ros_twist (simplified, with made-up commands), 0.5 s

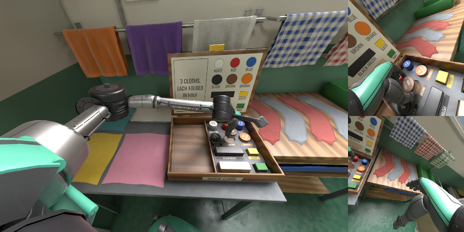R 404 -377 339, 0 0 -100, 100 0 0, 96, tips 15 -12 123, 21 106 124, 4 106 125, -13 107 122, -28 104 102. L 538 -25 83, 3 -14 -99, -97 22 -6, 27, tips 15 -18 124, 15 -74 125, 6 -45 63, -10 -42 56, -22 -42 51. Base. Head 26 35. Camera 138 38 492, 65 36 -67, 43 -90 -6

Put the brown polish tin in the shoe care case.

right_twist: {linear: {x: 0.000, y: 0.000, z: 0.000}, angular: {x: 0.00, y: 0.00, z: 0.00}}
right_gripper: {position: 0.096}
right_thumb: {thumb_x: 0.000, thumb_y: 0.000, thumb_z: 0.000}
right_index: {index_x: 0.000, index_y: 0.000, index_z: 0.000}
right_middle: {middle_x: 0.000, middle_y: 0.000, middle_z: 0.000}
right_ring: {ring_x: 0.000, ring_y: 0.000, ring_z: 0.000}
right_little: {little_x: 0.000, little_y: 0.000, little_z: 0.000}
left_twist: {linear: {x: 0.012, y: -0.010, z: -0.037}, angular: {x: 0.00, y: 0.00, z: 0.00}}
left_gripper: {position: 0.012}
left_thumb: {thumb_x: 0.000, thumb_y: 0.000, thumb_z: 0.000}
left_index: {index_x: 0.000, index_y: 0.000, index_z: 0.000}
left_middle: {middle_x: 0.000, middle_y: 0.000, middle_z: 0.000}
left_ring: {ring_x: 0.000, ring_y: 0.000, ring_z: 0.000}
left_little: {little_x: 0.000, little_y: 0.000, little_z: 0.000}
cmd_vel: {linear: {x: 0.000, y: 0.000}, angular: {z: 0.000}}
head: {pan: 0.00, tilt: 0.00}
